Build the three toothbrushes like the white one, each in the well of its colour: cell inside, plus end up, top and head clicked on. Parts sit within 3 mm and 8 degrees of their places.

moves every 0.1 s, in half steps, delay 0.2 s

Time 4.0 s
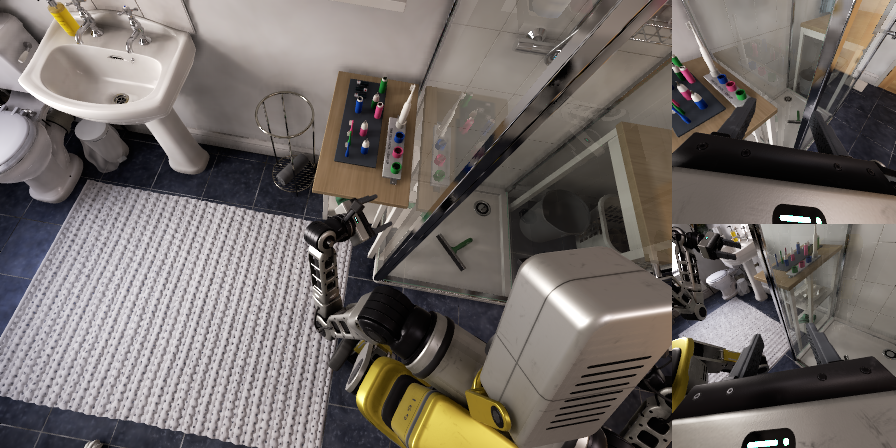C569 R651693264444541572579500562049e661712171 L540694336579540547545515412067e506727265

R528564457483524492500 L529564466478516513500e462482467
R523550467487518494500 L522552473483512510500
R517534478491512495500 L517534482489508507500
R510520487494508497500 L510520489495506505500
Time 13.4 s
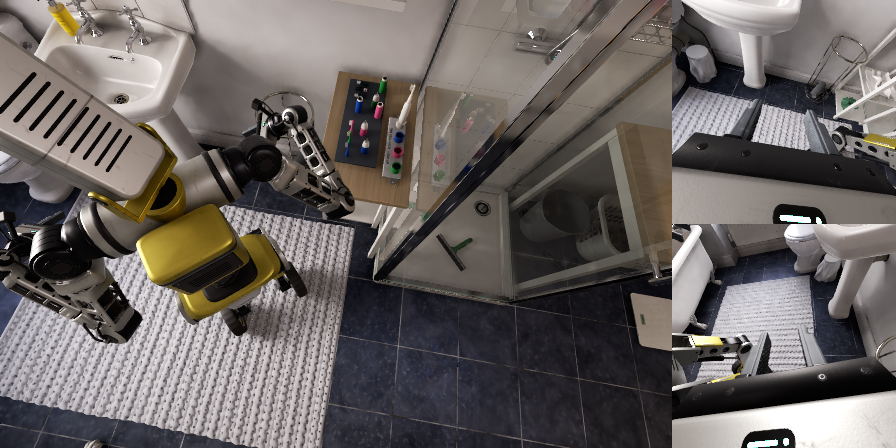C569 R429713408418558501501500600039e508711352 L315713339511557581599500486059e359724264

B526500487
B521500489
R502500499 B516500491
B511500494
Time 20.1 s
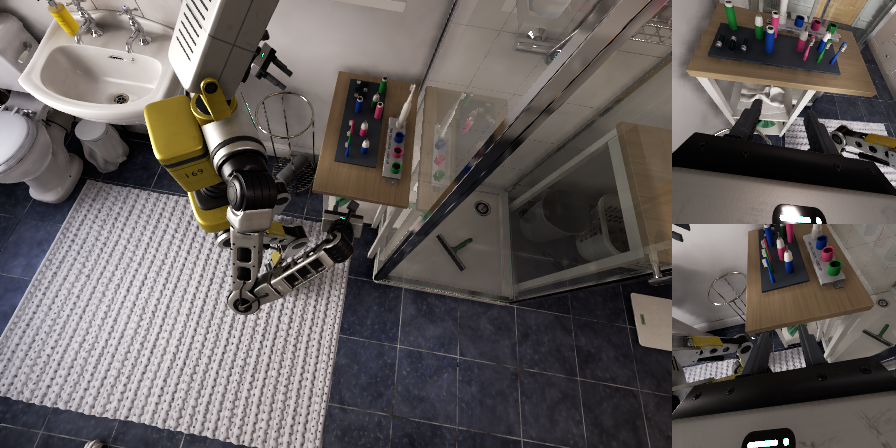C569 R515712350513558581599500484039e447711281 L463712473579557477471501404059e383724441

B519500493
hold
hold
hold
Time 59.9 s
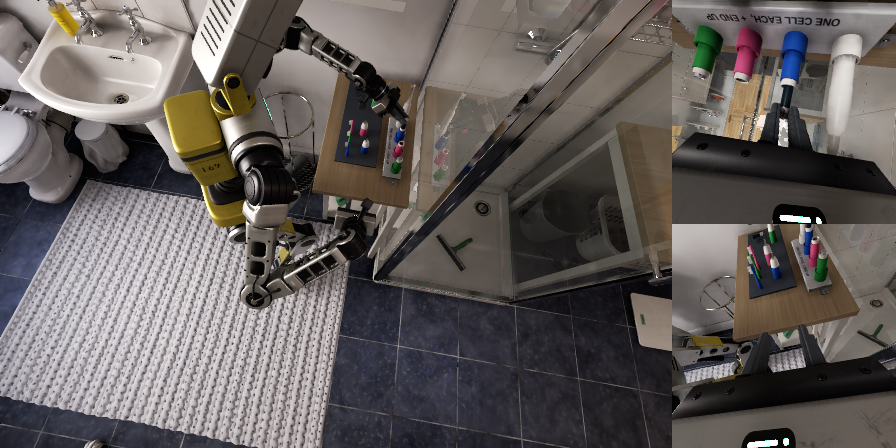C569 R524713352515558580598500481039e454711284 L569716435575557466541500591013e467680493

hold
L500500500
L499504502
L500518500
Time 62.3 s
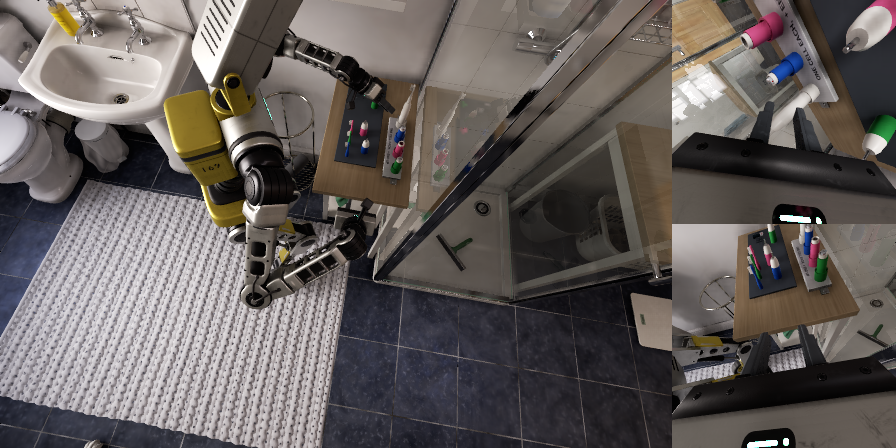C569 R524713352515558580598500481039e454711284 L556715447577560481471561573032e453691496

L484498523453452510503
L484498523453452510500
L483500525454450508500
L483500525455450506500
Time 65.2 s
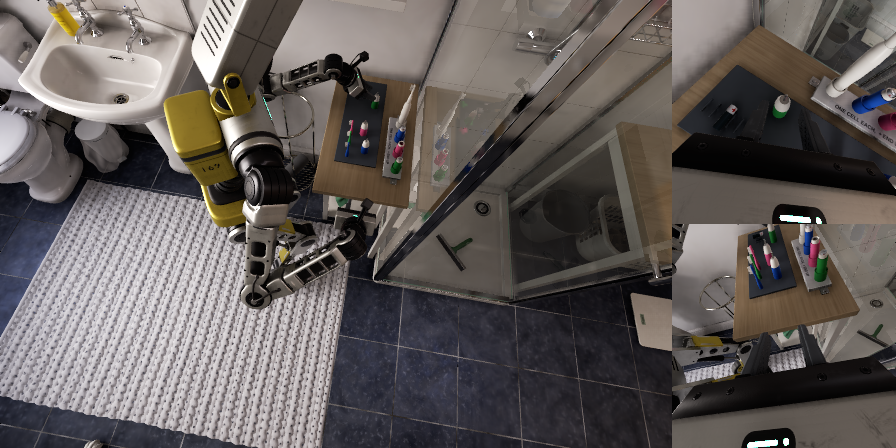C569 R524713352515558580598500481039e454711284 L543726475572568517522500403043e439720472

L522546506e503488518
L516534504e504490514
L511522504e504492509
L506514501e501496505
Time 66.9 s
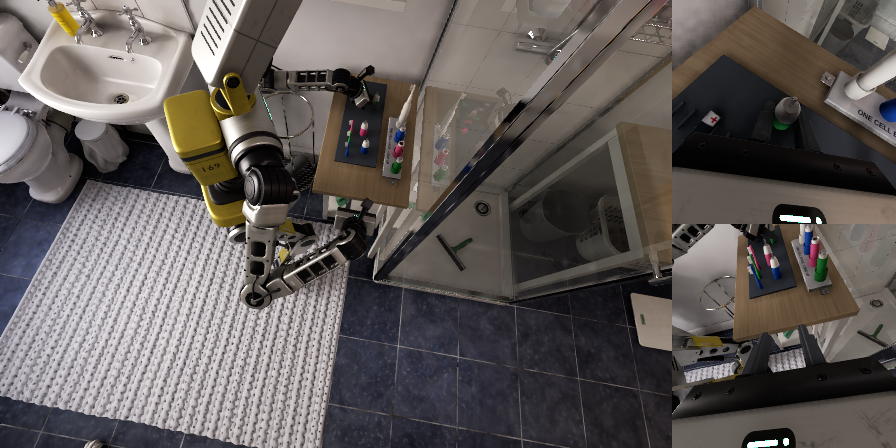C569 R524713352515558580598500481039e454711284 L550740477572568517522500403026e440716477

L508456466500506500500
L514454439500512500500
L520454417500516500500
L521460404500518500500
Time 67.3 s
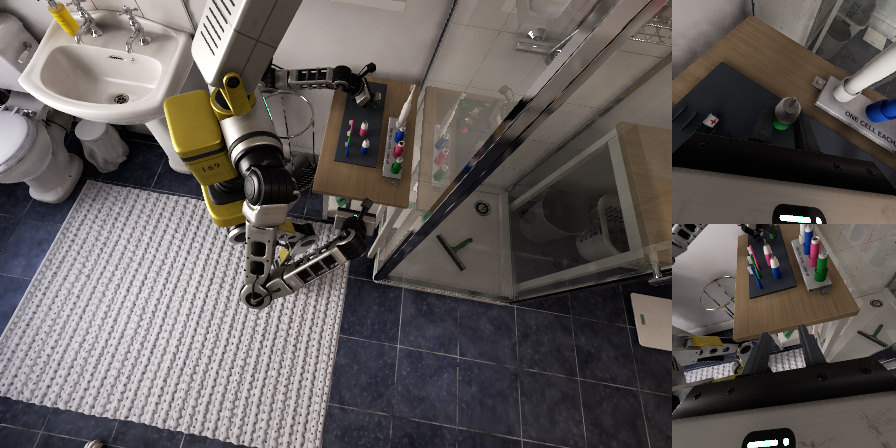C569 R524713352515558580598500481039e454711284 L551734473572568515521500402026e443715477

L522464397500520500500
L523468396500520500500
L523472396500518500500
L521474395500518500500
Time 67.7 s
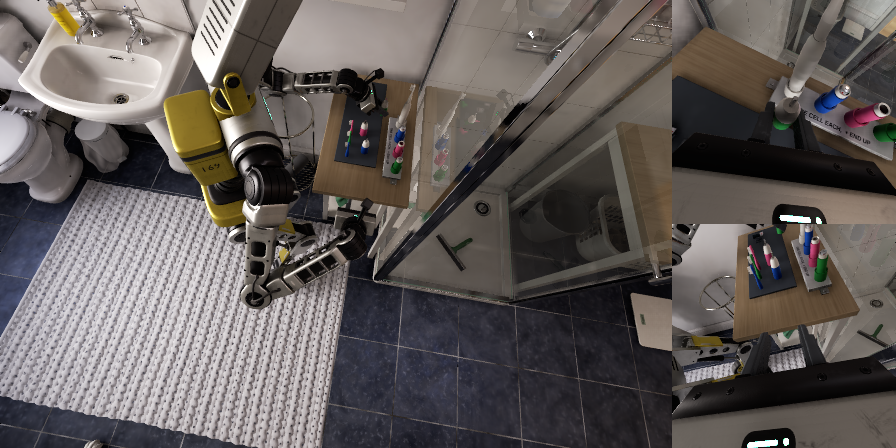C569 R524713352515558580598500481039e454711284 L555725453574568506507500400026e452715472

L522474393498520499500e553484468
L524476394498520499500e557468484
L524480394500520500500e561454494
L520484396500518500500e562448492
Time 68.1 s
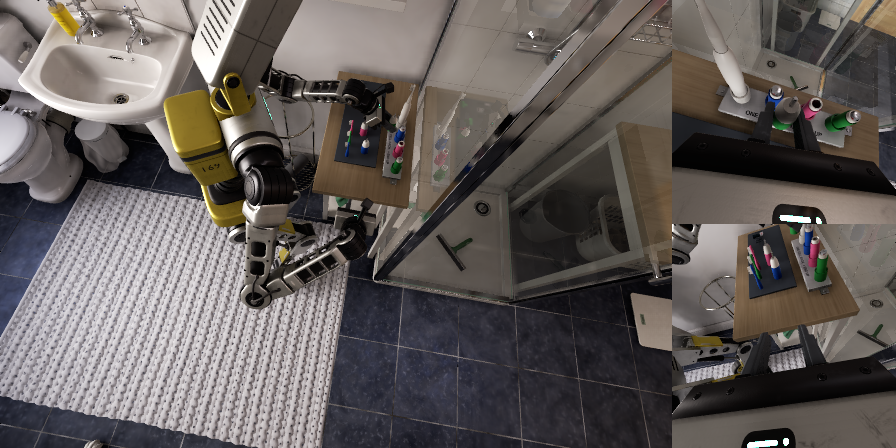C569 R524713352515558580598500481039e454711284 L560719429574567495493500400026e464713464

L516490412499516502500e548464481
L514494432499512502500e530482471
L510498455498508499500e519488479
L506502473498506499500e511490493
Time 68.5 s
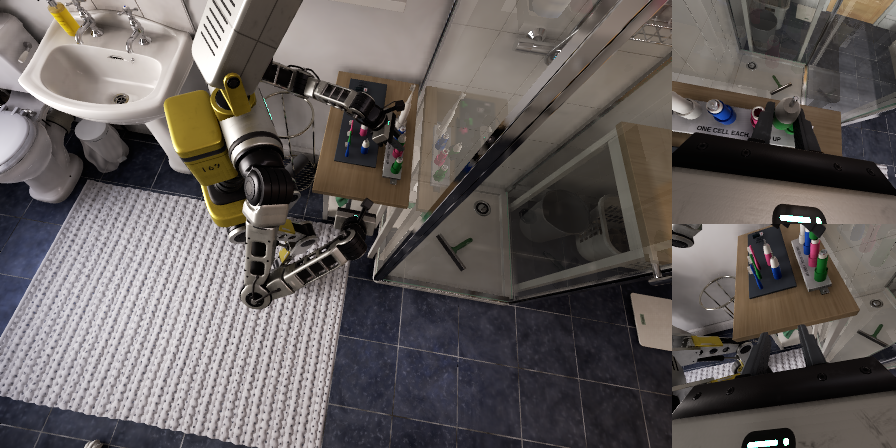C569 R524713352515558580598500481039e454711284 L565715407572568485480500402026e476704461

L502504488e505494499
hold
hold
hold
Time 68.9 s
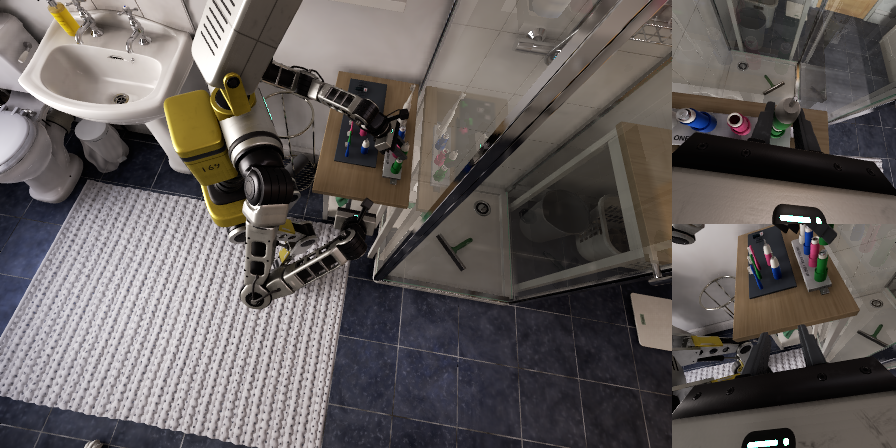C569 R524713352515558580598500481039e454711284 L567715400571568481475500403026e479701459

hold
L499516502
L497532501
L498532499
L500520500
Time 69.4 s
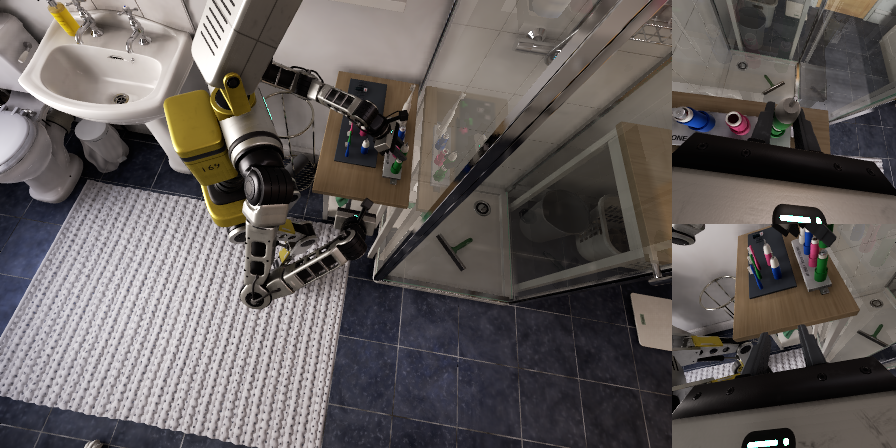C569 R524713352515558580598500481039e454711284 L566718400571568481475499403026e479702459

L502514501
L500512500
hold
L500500500
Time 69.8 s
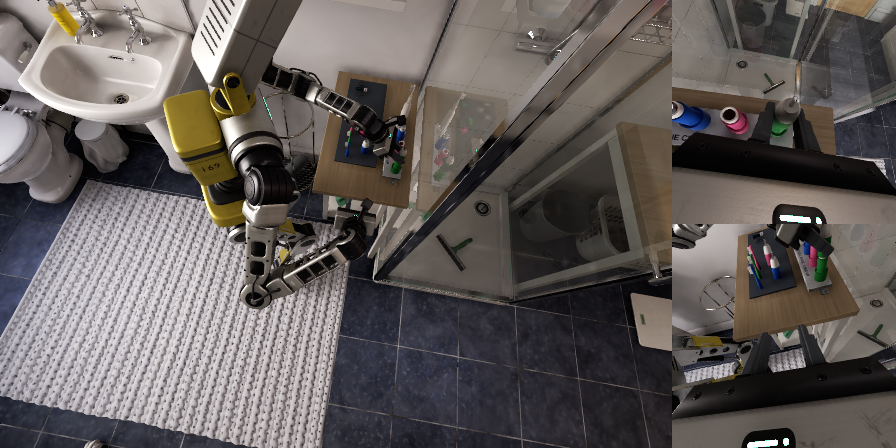C569 R524713352515558580598500481039e454711284 L566722400571568481475500403026e477704459

hold
hold
L500512500
L500522500
L497534501502500501500
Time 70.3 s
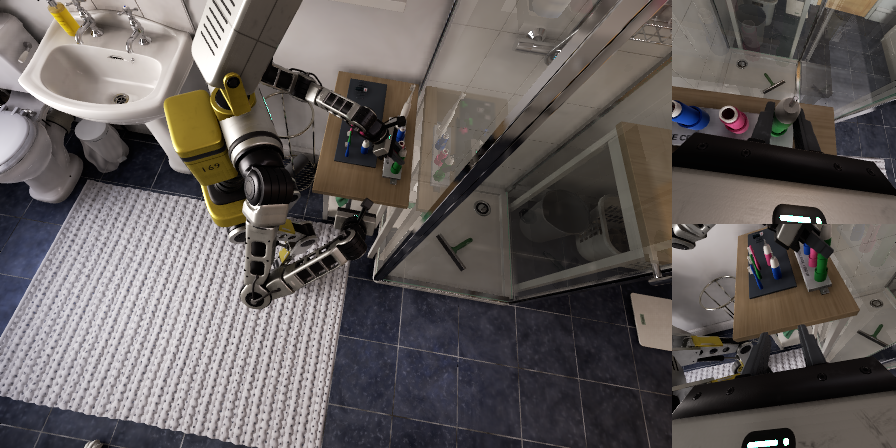C569 R524713352515558580598500481039e454711284 L566723400571567481475499403026e477704458

L499542502
L499544502
L497540501
L499526502
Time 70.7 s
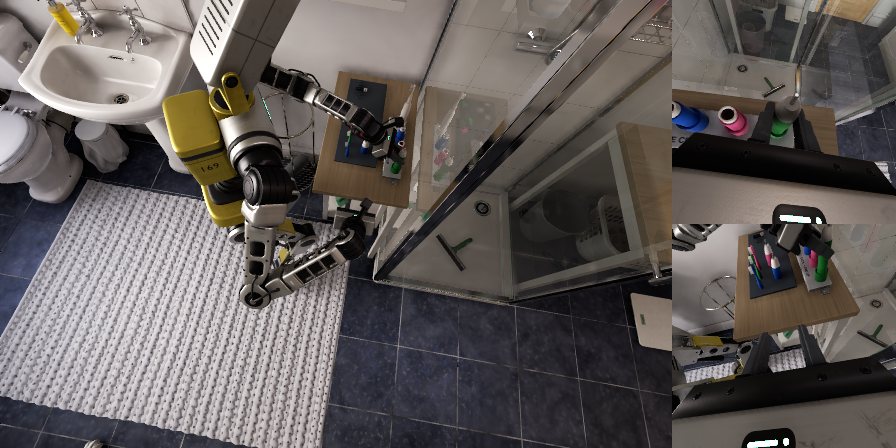C569 R523712352515558580598500481039e454711284 L567723400574565481475501403027e476705459

L499512502
L499506502
L497502501
hold
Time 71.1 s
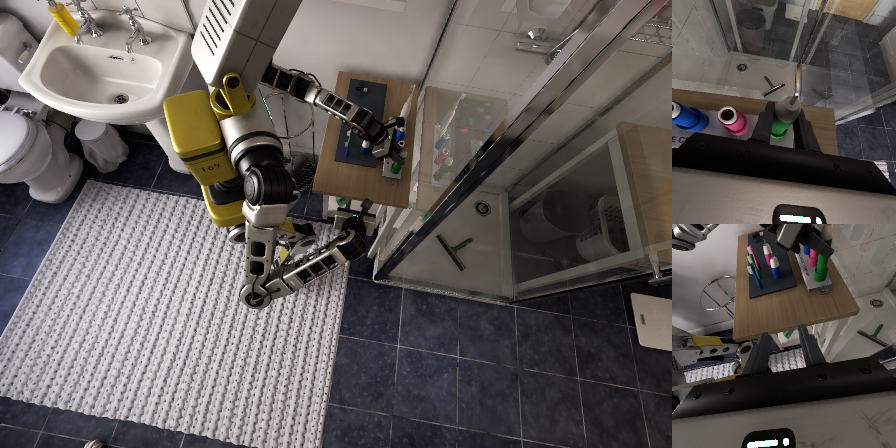C569 R524713352515558580598500481039e454711284 L567723400573566481475500403026e476705459

hold
L499500502499500502517
L497500501500500500500
L478500506
L456500512
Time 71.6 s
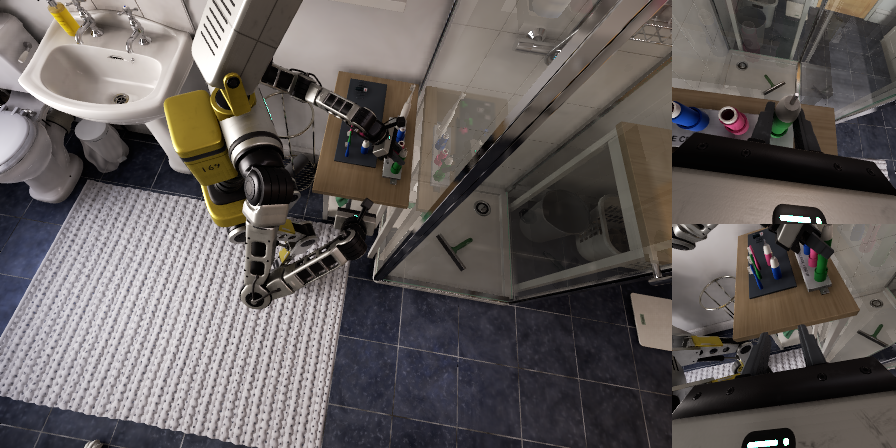C569 R524713352515558580598500481039e454711284 L567723400572567481475500403029e476705459

L437502533502500508500
L428502553504498516496
L437502574507498525500
L453502591507498532500
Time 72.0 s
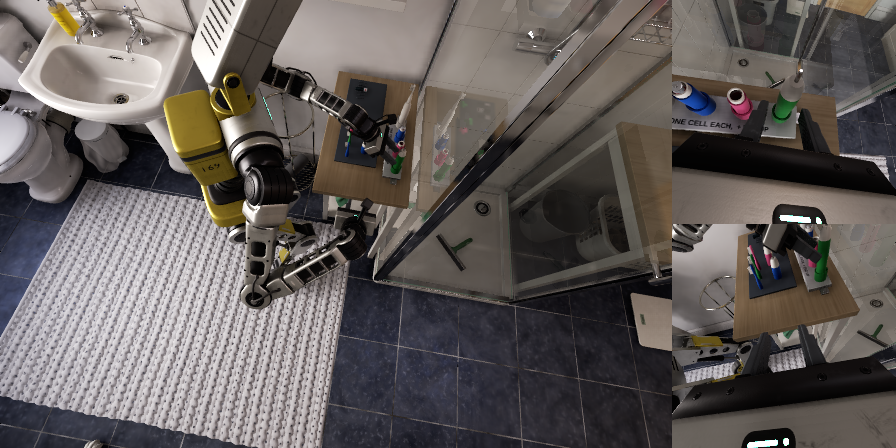C569 R524713352515558580598500481039e454711284 L558723404571568482475500403043e472707464

L467502601506496533500
L475502603508496534496
L482502605509498533500
L486502605507498532500
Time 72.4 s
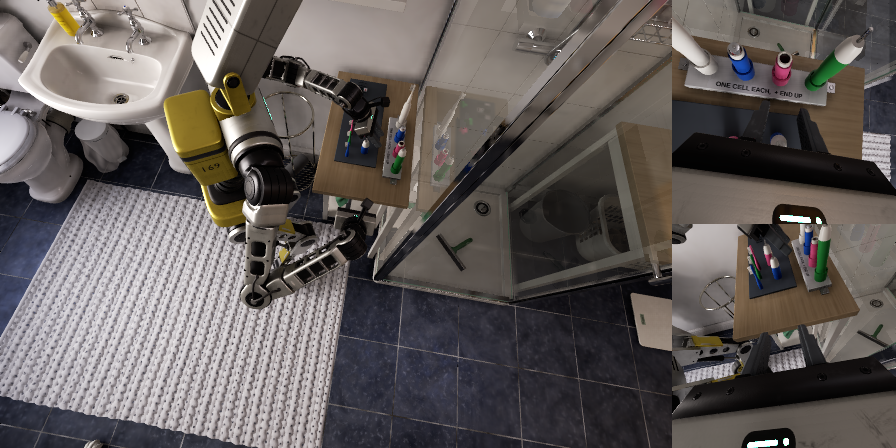C569 R524713352515558580598500481039e454711284 L547724422555582487477500403039e467703476

L488502606506496533500
L491502605506496533496
L494502603507498532500
L494502603507498532500
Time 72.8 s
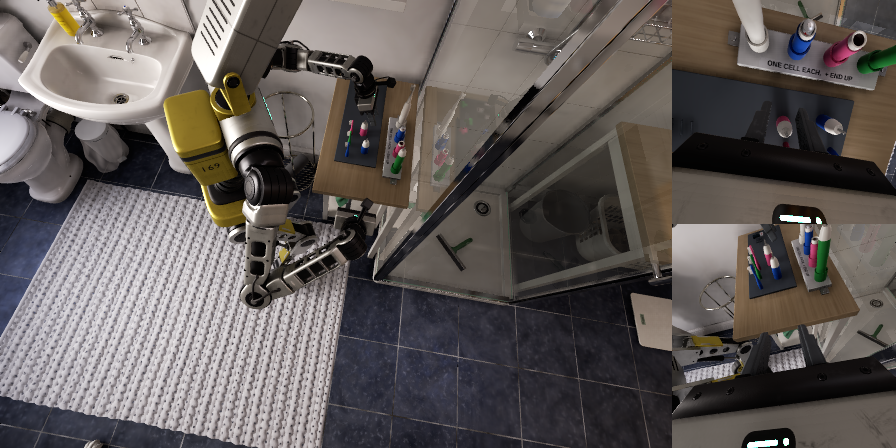C569 R524713352515558580598500481039e454711284 L543724446533594493479500402035e466695484

L496504604507496532500
L499506603507496532495
L500506601506498533500
L501508599507498532500
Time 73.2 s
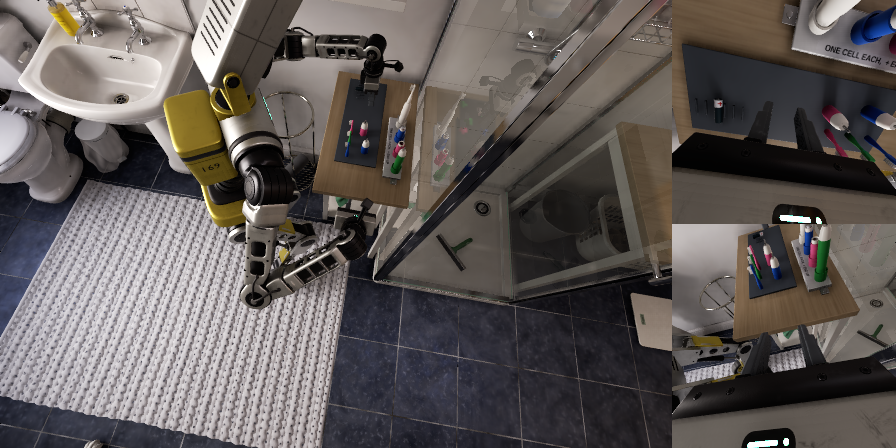C569 R524713352515558580598500481039e454711284 L542725469509600498481499402031e469687488

L501510586507496527500
L500512564506498522500
L500514539504500514500
L501514522503500506500
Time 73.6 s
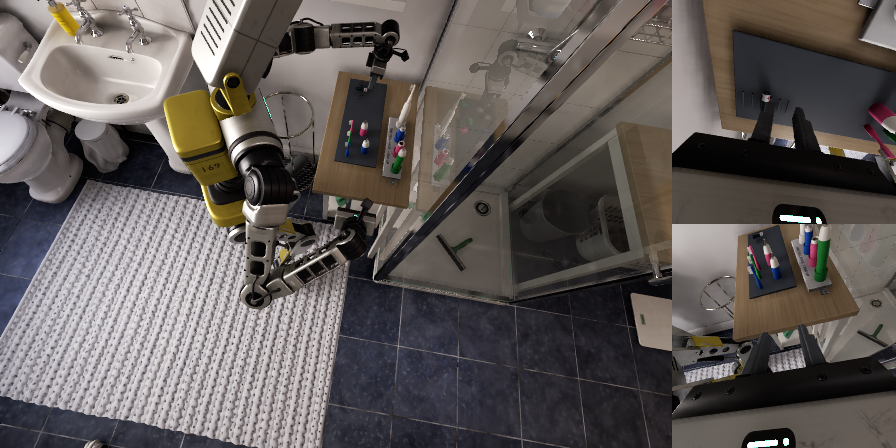C569 R524713352515558580598500481039e454711284 L542727490485599502483499401026e478677484

L501508510502498504500
hold
hold
hold
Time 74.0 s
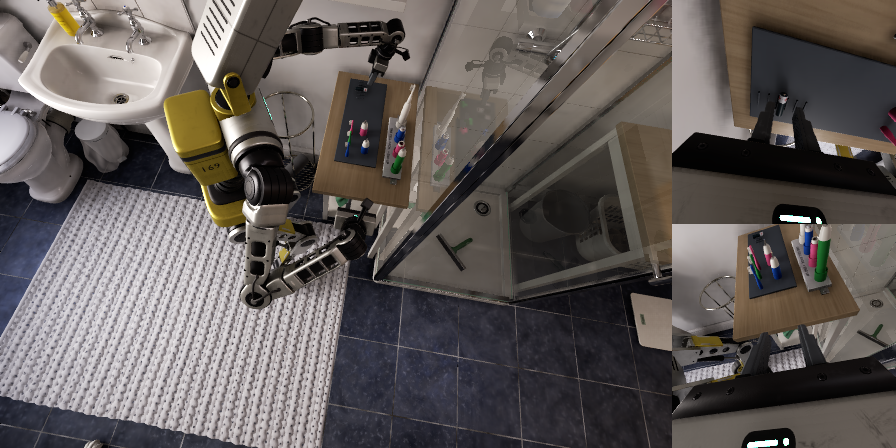C569 R524713352515558580598500481039e454711284 L542729495477597503484499401026e484673478

hold
L497516501
L495530501
L493542500
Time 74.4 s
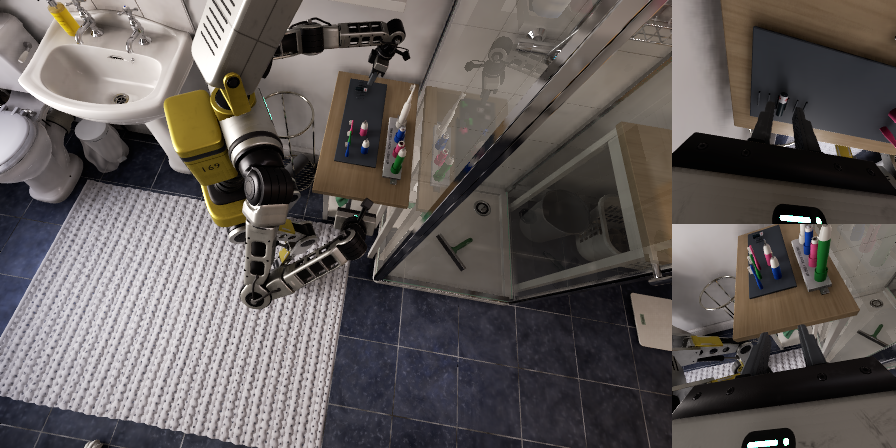C569 R524713352515558580598500481039e454711284 L542729495478597503484500401026e484673478

L493546500
L495538501
L496526502
L497516501
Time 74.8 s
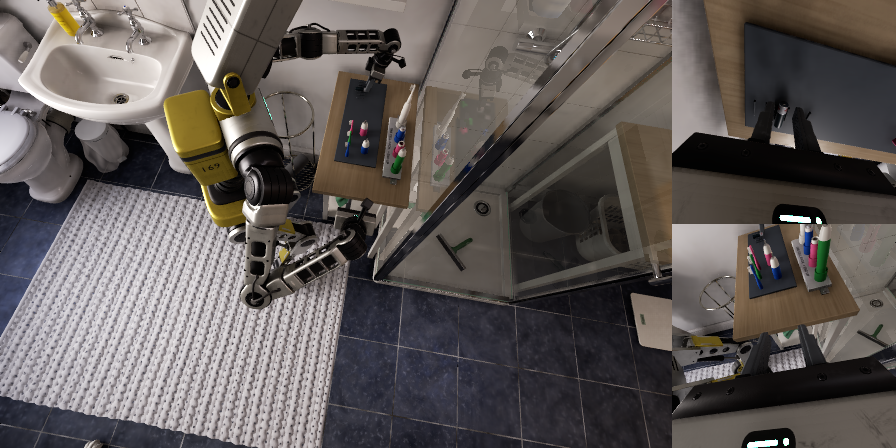C569 R524713352515558580598500481039e454711284 L540739496477597503484500401026e483677478

L498510499
hold
hold
L500500500500500500474
